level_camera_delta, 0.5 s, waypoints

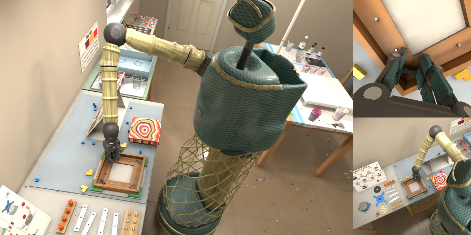R -182 1213 876, 3 100 -6, -76 -1 -64, 31. Base. Camera 2067, 11 68 72, 99 -16 0

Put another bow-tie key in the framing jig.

R500502499505500504469 B500500500
